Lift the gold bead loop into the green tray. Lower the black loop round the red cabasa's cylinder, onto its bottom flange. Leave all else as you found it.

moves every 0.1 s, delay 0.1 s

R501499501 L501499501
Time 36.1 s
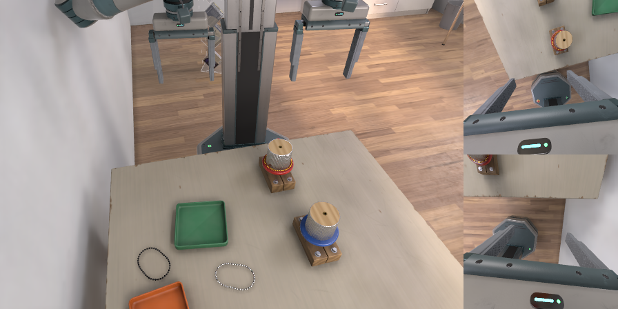C544 R469615442500600500401500488128e396575475 L556601423500600500401500488128e634530457

B501500503
B503501512
B506501525
B509502538
B512503550
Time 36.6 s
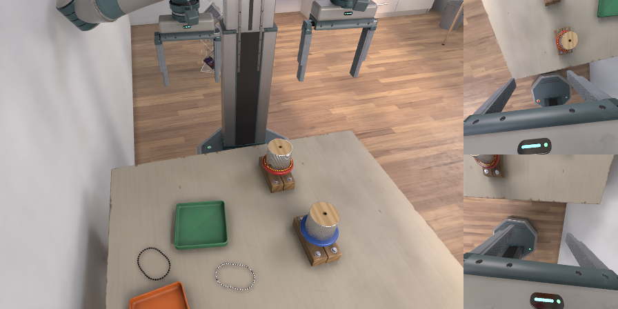C544 R475615438500600500401500483128e400575470 L563601424500600500401500483128e638530460

B515504560
B517504569
B519505575
B519505579
B520505581
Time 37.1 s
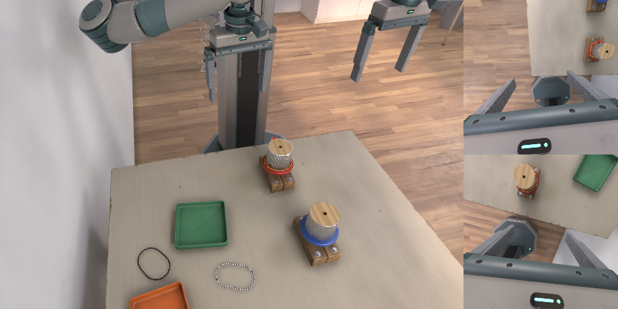C544 R513615421500600500409500458128e434575431 L602601430500600500409500458128e665530486

B519505581
B519506578
B518505573
B517504567
B514504558
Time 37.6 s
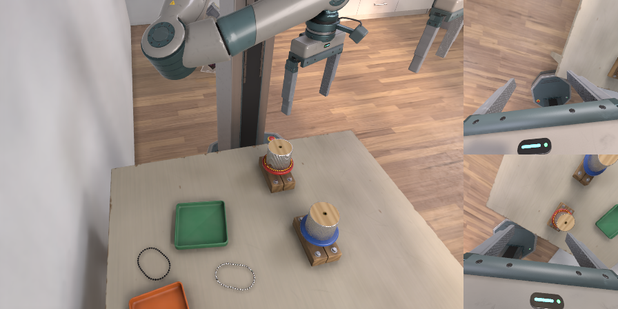C544 R552615416500600500422500437128e468575407 L635601446500600500422500437128e682530513

B511503548
B508502536
B506501523
B503501510
hold
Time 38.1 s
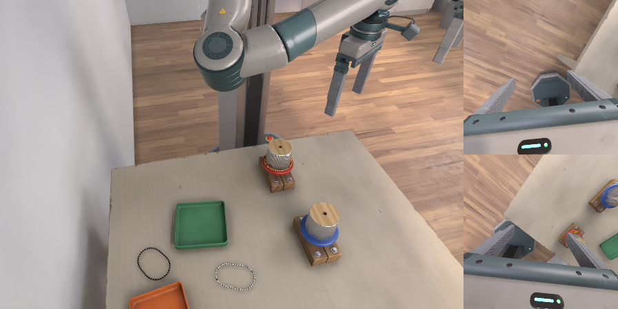C544 R574615417500600500432500427128e496575395 L652601458500600500432500427128e690530534

hold
hold
hold
hold
R492502500500503500477e490493497
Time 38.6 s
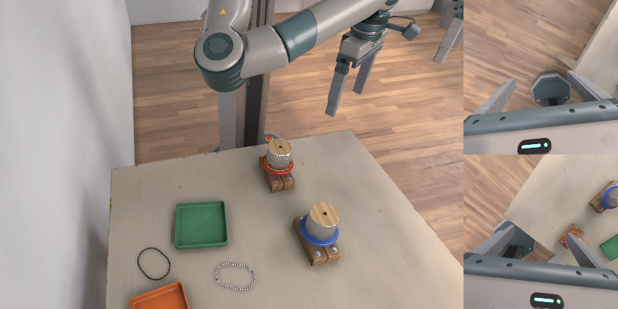C544 R573615417500600500432500427128e496575395 L652601458500600500432500427128e690530534

R481507499500506500460e476483495
R462514496500513500465e453470494
R447520495500518500470e436467500
R434525493500522500500e423465508
R429528493500524500489
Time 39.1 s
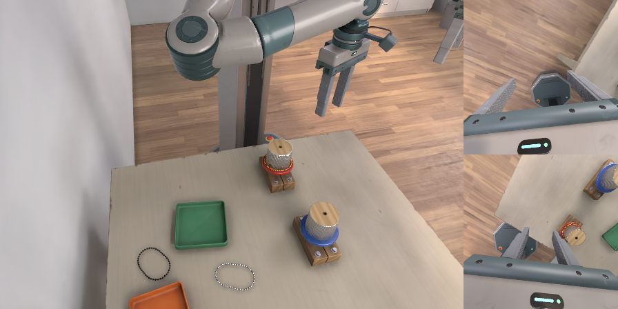C544 R558621415500600500419500441058e476564395 L652601458500600500432500427128e690530534

R429528493500524500500
R434526493500523500500
R447520495500518500500
R462514496500513500500
R479507498499508500500
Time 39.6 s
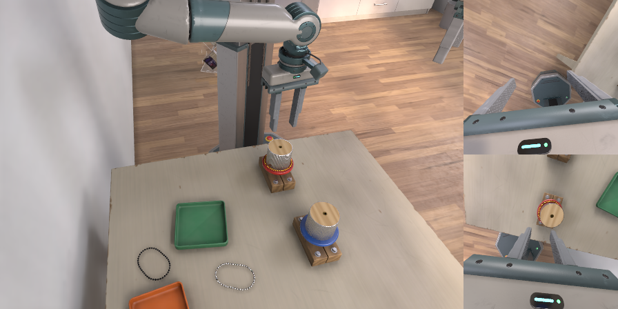C544 R534631411500600500406500467047e452549400 L652601458500600500432500427128e690530534

hold
hold
R499499502500500500500
hold
hold
hold
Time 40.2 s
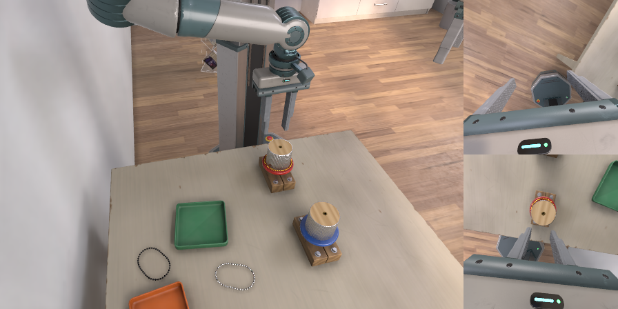C544 R530633411500600500404500471047e448544401 L652601458500600500432500427128e690530534

hold
hold
R501498502
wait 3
R500510502
R499521501
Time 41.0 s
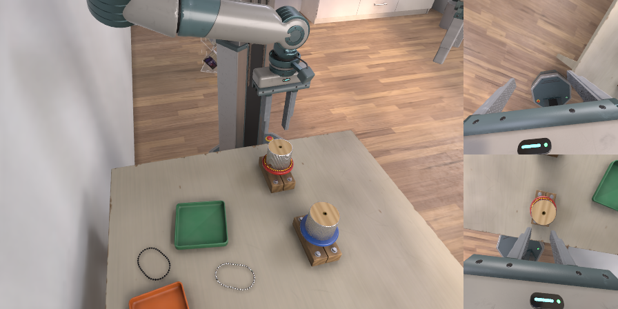C544 R530633411500600500404500471047e448544401 L652601458500600500432500427128e690530534

R499531502
R500534501
R500534501
R500532501
R500525501
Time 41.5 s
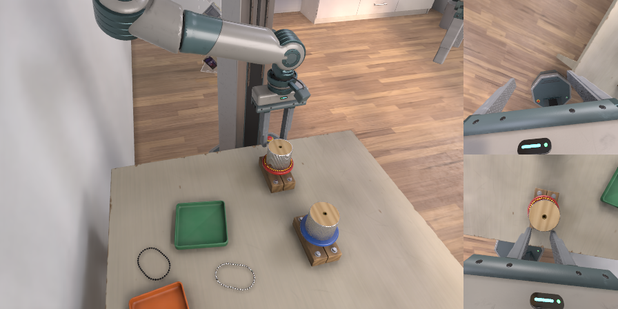C544 R530647411500600500404500471047e450553403 L652601458500600500432500427128e690530534

R500517501
hold
hold
hold
R500499501500500500496
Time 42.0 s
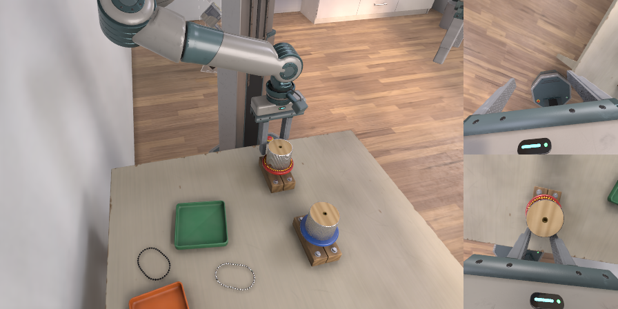C544 R530652411500600500404500471047e450555404 L652601458500600500432500427128e690530534

hold
R500500501500500500496
hold
R500500501500500500496
hold
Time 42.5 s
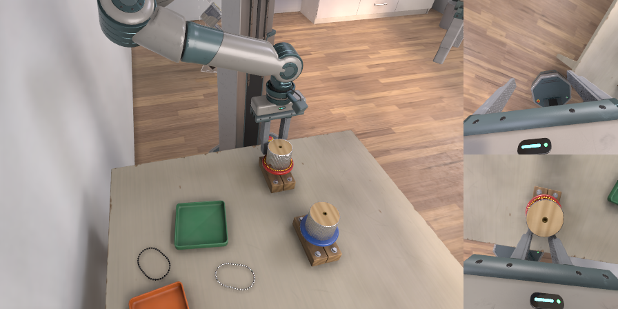C544 R530652411500600500404500471034e450555404 L652601458500600500432500427128e690530534

R500500501500500500496
hold
R500500501500500500496
hold
R500500502500500500496
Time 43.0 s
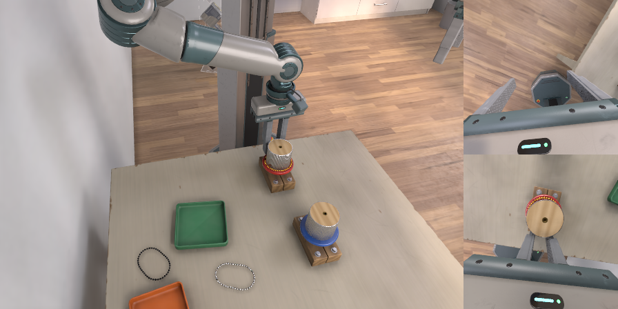C544 R530652411500600500404500471026e450555404 L652601458500600500432500427128e690530534

hold
R500500502500500500496
hold
R500500501500500500496
hold
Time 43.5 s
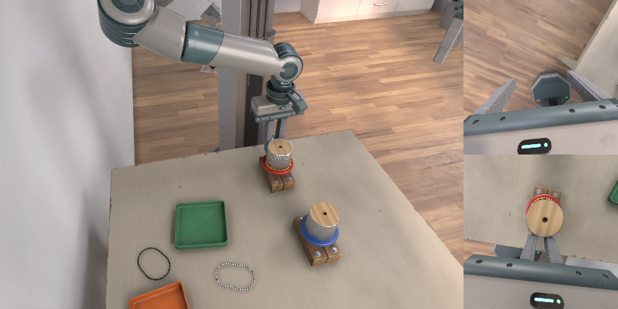C544 R530652411500600500404500471014e450555404 L652601458500600500432500427128e690530534

R500500501500500500496
hold
R500500501500500500497
hold
R500500500499500500497
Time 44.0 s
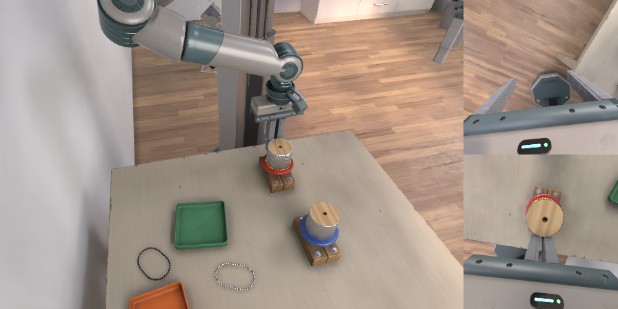C544 R530652411500600500404500471008e450555404 L652601458500600500432500427128e690530534

hold
hold
R500500501500500500500
hold
R500500501500500500506
hold
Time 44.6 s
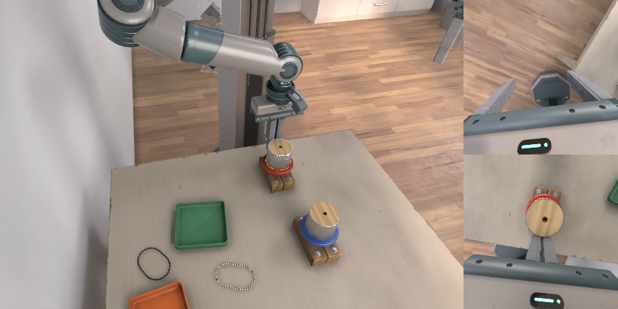C544 R530652411500600500404500471004e450555404 L652601458500600500432500427128e690530534

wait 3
R500498501
R500496501
R500491501
R500486501
R500479501
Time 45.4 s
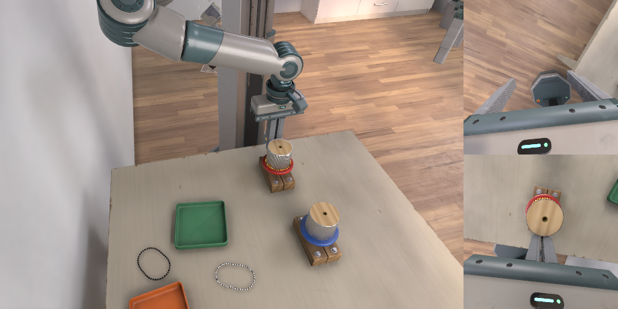C544 R530651411500600500404500471005e450555404 L652601458500600500432500427128e690530534

R501473501500500500506
R501466501
R501461499499500500506
R502459495
R503457490
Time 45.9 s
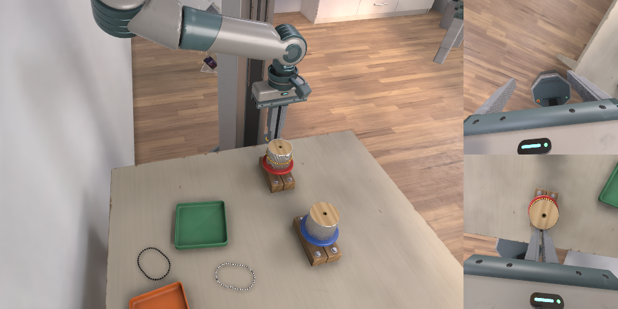C544 R530638411500600501404500471007e449548402 L652601458500600500432500427128e690530534

R505459481
R505466477500500500506
R505478469
R505482464
R500486463500502500500
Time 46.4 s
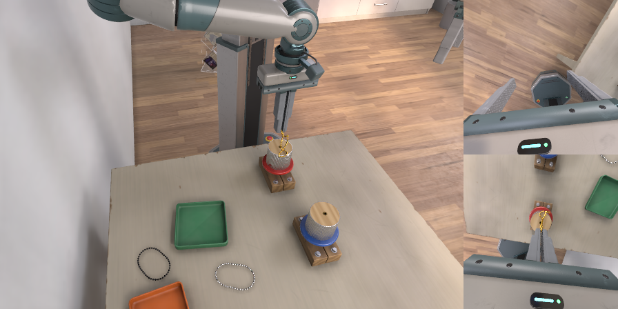C544 R532626401500600500404500471004e449541400 L652601458500600500432500427128e690530534

R493488463500505500500
R484493465499511500500
R475498467499518500500
R467503470499526500500
R461507472499533500500
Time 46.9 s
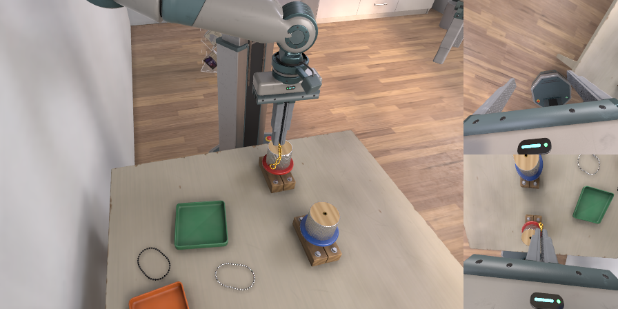C544 R527623386500600500401500485004e447535400 L652601458500600500432500427128e690530534

R457509475500539500506
R456510476500543500500
R455511477500545500500
R455511477499546500500
R454511478499546500500
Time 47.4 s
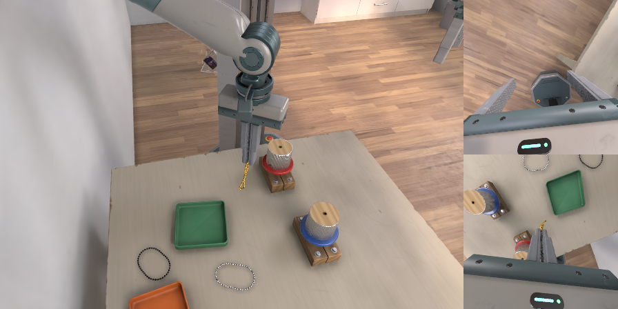C544 R510627374500600501410500543003e440522404 L652601458500600500432500427128e690530534

R455510478499546500500
R456511478499544500500
R459512479499542500500
R465514483500536500500
R471515486500529500500
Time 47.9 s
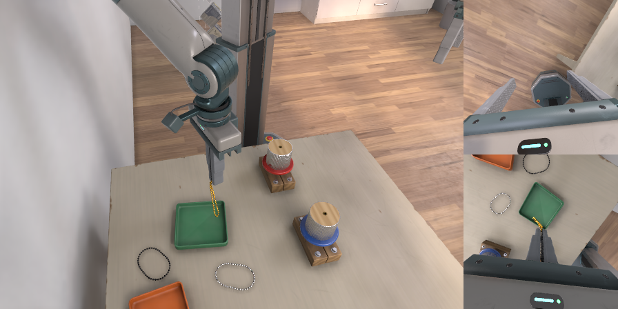C544 R491633364500600500455500589003e438513406 L652601458500600500432500427128e690530534

R479516490500521500500
R486518494499514501500
R493519498
R497519500
R499517501500501500500
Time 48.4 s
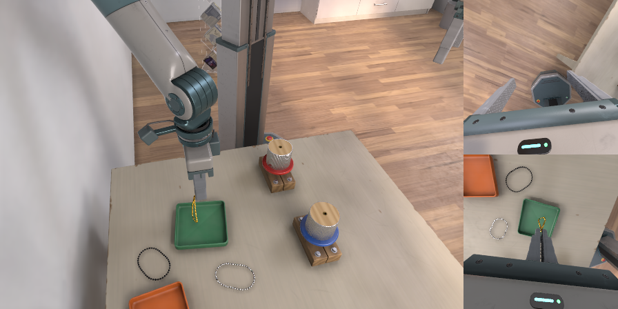C544 R484642360500600500479500598003e439517405 L652601458500600500432500427128e690530534

R499513501
R500510502
R500506502
hold
R500500501
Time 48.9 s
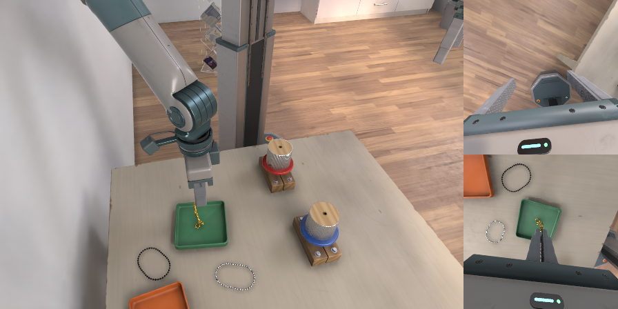C544 R484646360500600500479500598003e439521405 L652601458500600500432500427128e690530534

hold
hold
hold
R497512497
R494526492
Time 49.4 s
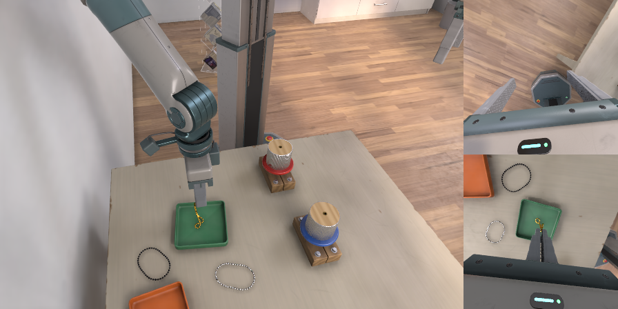C544 R484647360500600500479500598003e439522405 L652601458500600500432500427128e690530534

R491538488
R490539487
R490532489
R492523493499500501521
R494512497
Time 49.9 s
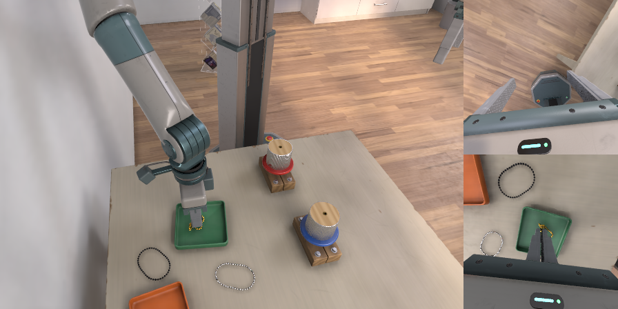C544 R480661355500600501479499598003e442534404 L652601458500600500432500427128e690530534

hold
hold
hold
hold
R500498501
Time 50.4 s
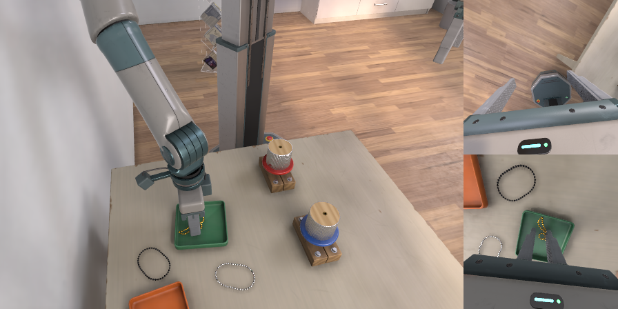C544 R479663354500600500479500598024e443537404 L652601458500600500432500427128e690530534

R500493500
R498486499
R495478497500503500500
R491474494500507500500
R486479489500517499500
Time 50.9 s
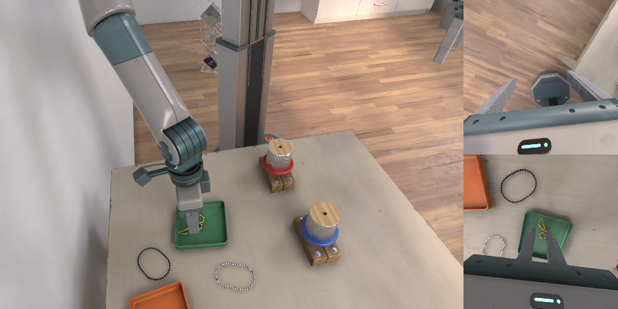C544 R478658353499600500482500598024e441533404 L652601458500600500432500427128e690530534

R480488484500527499500
R475500480500537500500
R472507477500542500500
R471511476499543500500
R472511478499541500500
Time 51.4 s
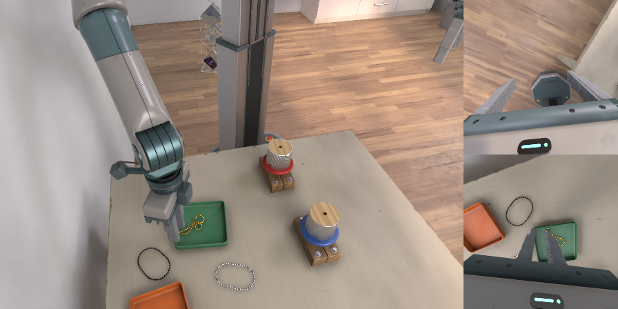C544 R470657345500600501526499597024e442533404 L652601458500600500432500427128e690530534

R477508483499533501500
R484505488499524501500
R491502494499513501500
R496500498499506500500
hold
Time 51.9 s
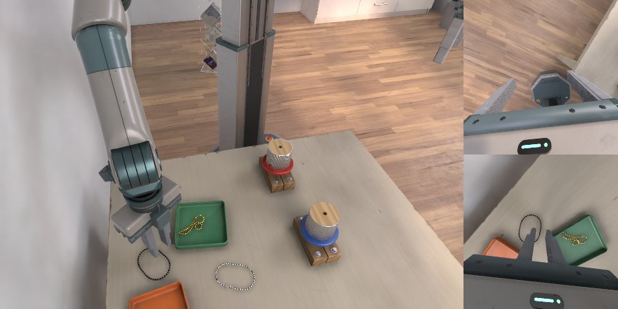C544 R462660338500600500561500579024e444540404 L652601458500600500432500427128e690530534

hold
hold
R499507502500499500497
R499514502
R499518503500499501500
R500515502500499501500
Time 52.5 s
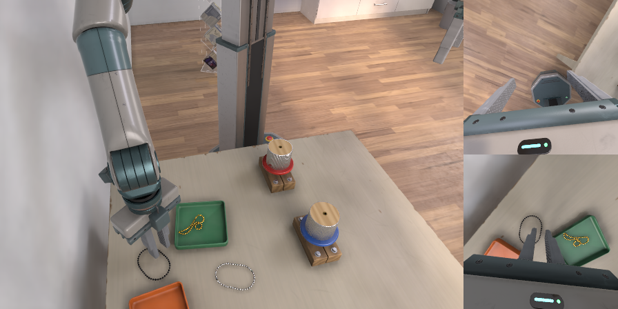C544 R461662338500600500561500579021e444542404 L652601458500600500432500427128e690530534

R499509501
hold
hold
R500500502500500500496
hold
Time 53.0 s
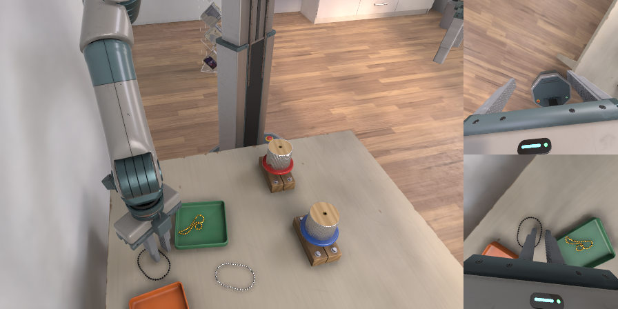C544 R461666339500600500561500580021e446546404 L652601458500600500432500427128e690530534

R499500502500500500496
hold
R499500502500500500497
hold
R500500501500500500497
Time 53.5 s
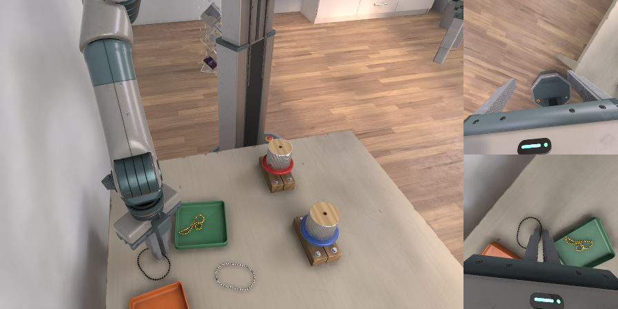C544 R461666339500600500561500580010e446546404 L652601458500600500432500427128e690530534

hold
R500501501500500500497
hold
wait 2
R500498502
R500494502500500500506
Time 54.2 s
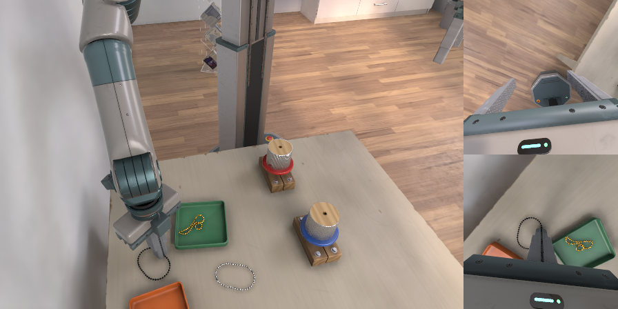C544 R461666339500600500561500580002e446546404 L652601458500600500432500427128e690530534

R501486502
R502475502
R503463504
R504454505
R508447508
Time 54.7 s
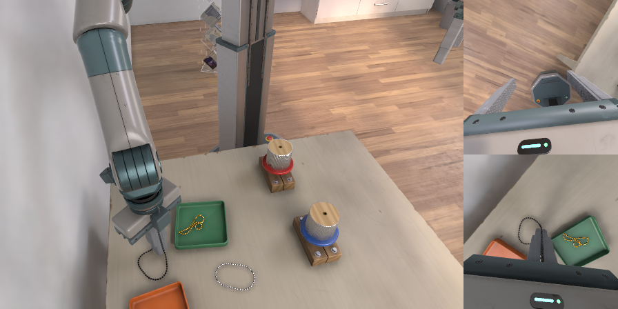C544 R462660339500600500561500580003e444539404 L652601458500600500432500427128e690530534

R512445511
R519449516
R526455522501501500500
R534465528
R541473534500502500500
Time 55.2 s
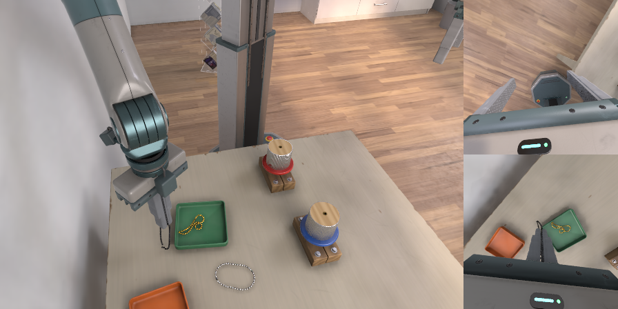C544 R469638345499600500561501579003e439516405 L652601458500600500432500427128e690530534

R547480538500502499500
R551485542500503499500
R553487543501503499500
R554488544501503500500
R554488543
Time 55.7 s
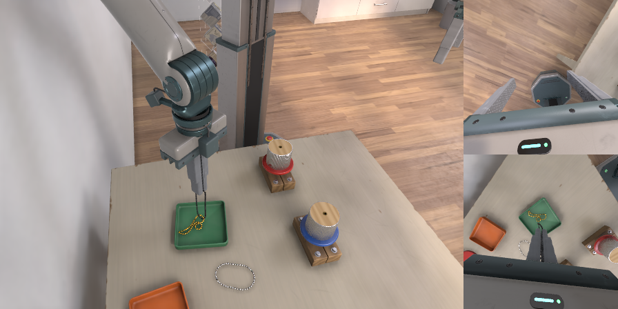C544 R487631359499600499563501577003e438511406 L652601458500600500432500427128e690530534

R554488543500502499500
R553489544500503499500
R553489543
R551490542500502500500
R547492539500502500500
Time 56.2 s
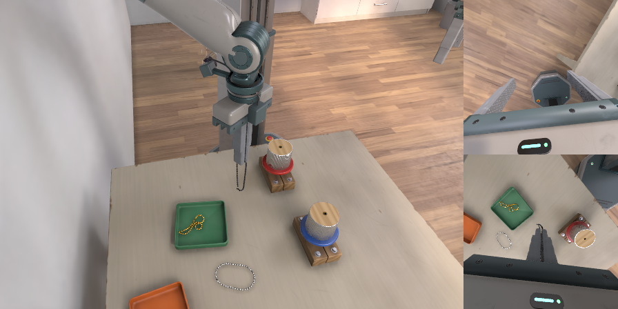C544 R509626377500600500566501575003e440518405 L652601458500600500432500427128e690530534

R540496534e513541492
R533499529
R525502523501501500500
R518503518
R511503512
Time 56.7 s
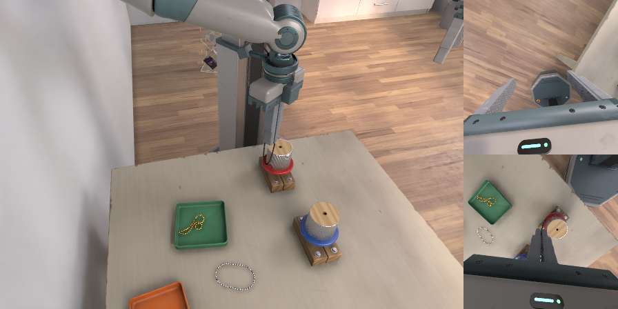C544 R525625391499600500568501573003e445533402 L652601458500600500432500427128e690530534

R506502508
hold
R501500503
hold
hold
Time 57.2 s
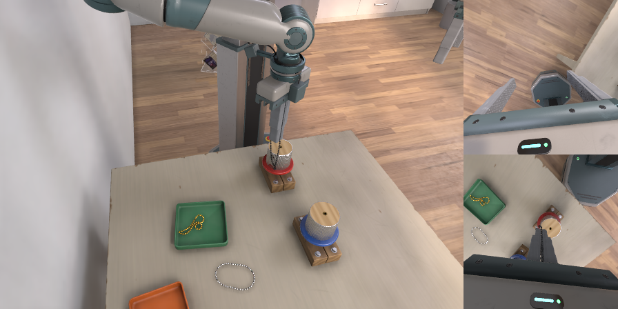C544 R528626394499600501568500573003e447538401 L652601458500600500432500427128e690530534

hold
hold
hold
R502506504499500500500
R504513507
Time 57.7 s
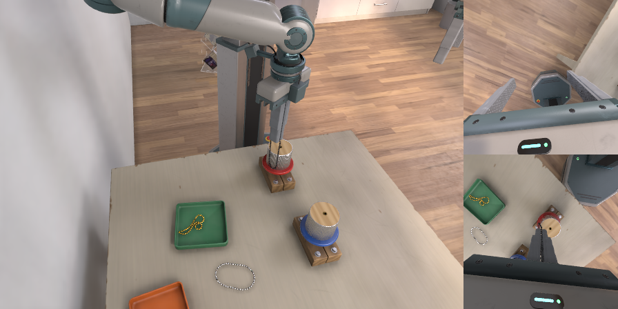C544 R528626394499600501568500573003e447538401 L652601458500600500432500427128e690530534

R507519510
R507519510
R509518511
R510516512
R513512514
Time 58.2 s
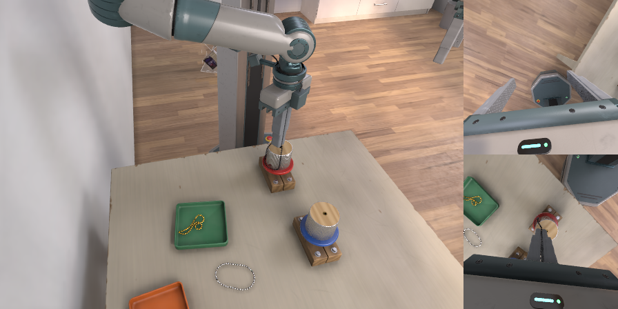C544 R531633397499600500568501573003e449545401 L652601458500600500432500427128e690530534

R514508516
R516504517
R515502517
R511500513500500499500
hold
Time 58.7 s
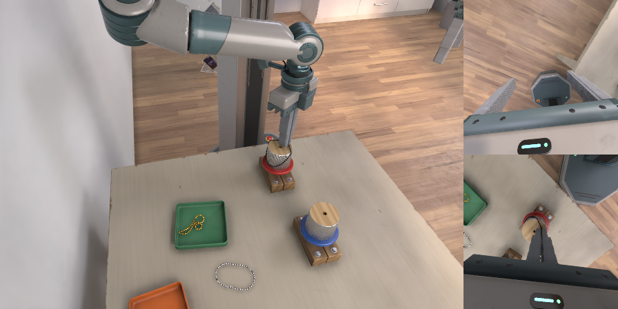C544 R537637403499600500568501573003e454554401 L652601458500600500432500427128e690530534

hold
hold
hold
hold
hold
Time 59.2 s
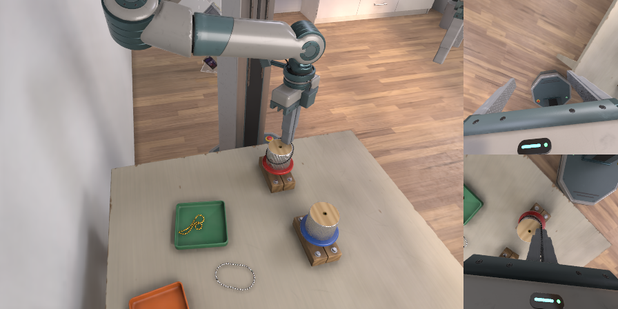C544 R538637405500600500568500573003e454555401 L652601458500600500432500427128e690530534

hold
R500499502494500506500
R500499502488500512500
R501499503484500516500
R502498503482500517500
